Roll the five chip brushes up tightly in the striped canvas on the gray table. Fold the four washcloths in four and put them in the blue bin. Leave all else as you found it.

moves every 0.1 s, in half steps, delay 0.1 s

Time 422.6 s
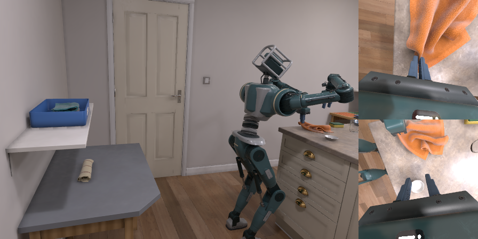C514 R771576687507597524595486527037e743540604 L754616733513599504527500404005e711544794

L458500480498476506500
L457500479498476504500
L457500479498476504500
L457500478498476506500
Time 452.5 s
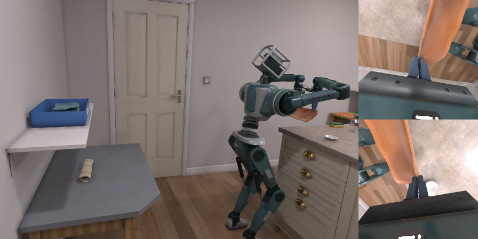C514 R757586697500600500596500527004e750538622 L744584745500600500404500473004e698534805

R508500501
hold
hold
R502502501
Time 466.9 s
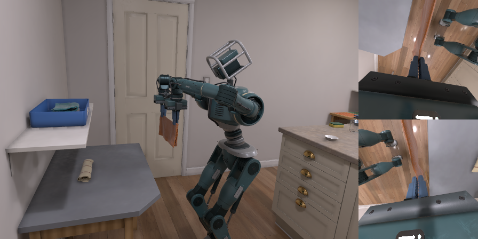C514 R480586611500600500408500461004e479539685 L499585566500600500592500539004e554536514

B500500470
B500500474
B500500478
B500500482
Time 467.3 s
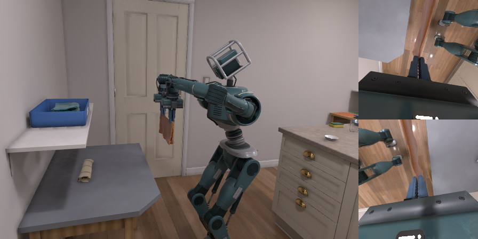C514 R479586621500600500405500469004e484539695 L494585574500600500595500531004e543536517

B500500486
B500500490
B500500494
hold
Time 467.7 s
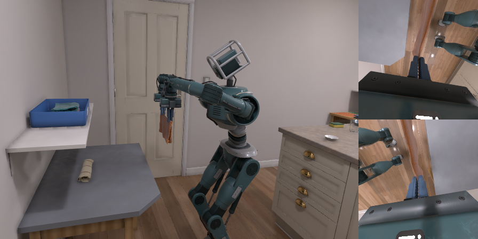C514 R479586625500600500404500473004e487539699 L492585577500600500596500527004e539536519

hold
hold
B503500500
B512500501
B525501502
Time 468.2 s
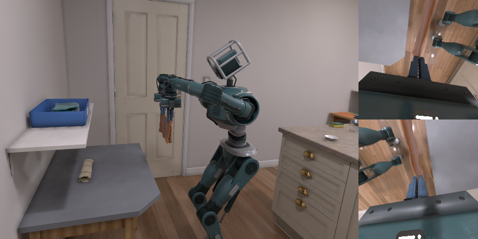C514 R478586625500600500404500473004e487539699 L492584577500600500596500527004e538536519

B537501504
B547502505
B555502506
B561502506
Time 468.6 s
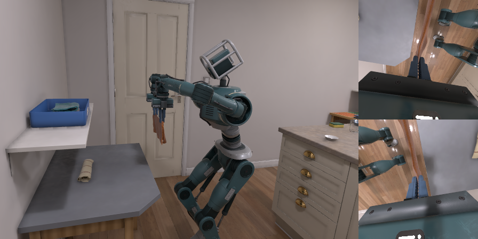C514 R465586620500600500404500472004e473539694 L479584572500600500596500528004e525536515

B565502507
B566502507
B564502507
B560502507
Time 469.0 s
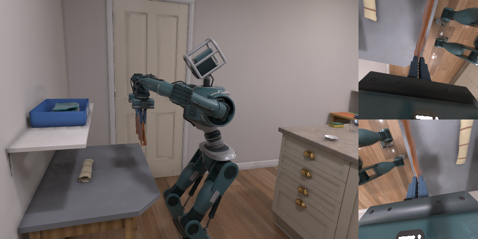C514 R439586609500600500405500470004e446539684 L454585562500600500596500530004e502536505

B554502506
B546502505
B536501504
B525501503
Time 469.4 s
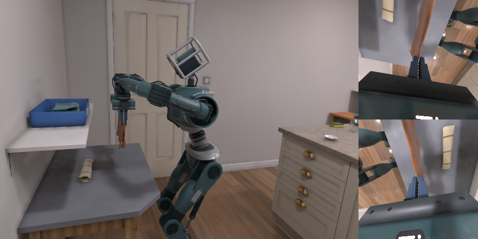C514 R416587599500600500405500469004e422539674 L432585552500600500595500531004e481536496

B513500501
hold
hold
hold
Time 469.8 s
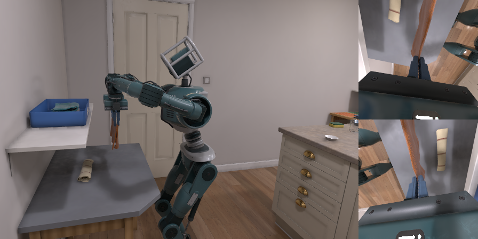C514 R410586596500600500405500468004e415539671 L426585549500600500595500532004e475536494

hold
hold
hold
hold
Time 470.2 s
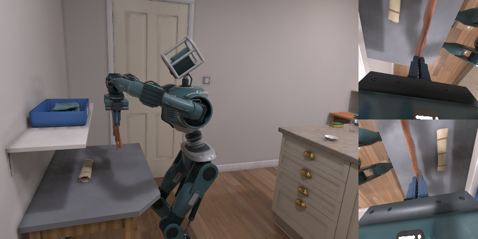C514 R410586596500600500405500468004e415539671 L426585549500600500595500532004e476536494

hold
hold
hold
hold
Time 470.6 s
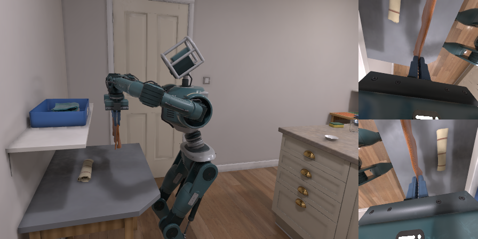C514 R410586596500600500405500468004e415539671 L426585549500600500595500532004e476536494

hold
hold
hold
hold
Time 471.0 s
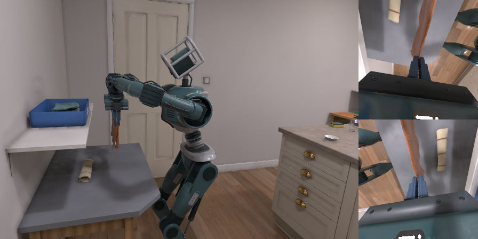C514 R410586596500600500405500468004e415539671 L426585549500600500595500532004e475536494

hold
hold
hold
hold
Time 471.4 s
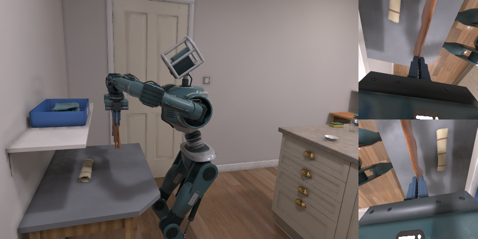C514 R410586596500600500405500468004e415539671 L426585549500600500595500532004e475536494

hold
hold
hold
hold
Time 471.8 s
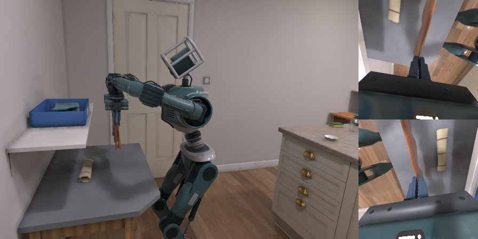C514 R410586596500600500405500468004e415539671 L426585549500600500595500532004e475536494

hold
hold
hold
R493530497497500507500 L493530497497500507500
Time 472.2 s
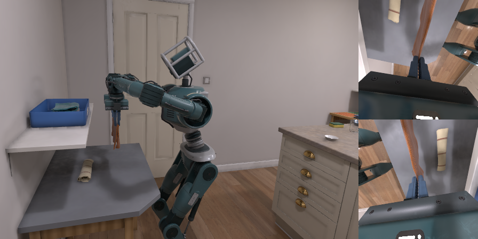C514 R410586596500600500405500468004e415539671 L426585549500600500595500532004e475536494

R487560495496500516500 L487560495496500516500
R483574493494500519500 L484576491494500519500
R482570490491500520500 L484574491493500521500
R484570491491500520500 L485572494493500521500e499524493
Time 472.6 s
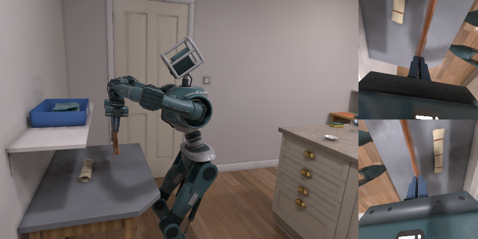C514 R408597595491600497406491468004e414544672 L424595548491600497594509532004e476540492

R483570493494500519500 L485570494494498519500e498520495
R483562493495500517500 L483562493495498517500
R482554492494500515500 L482554492495500517500
R483550493494500515500e497518501 L482550492493500517500
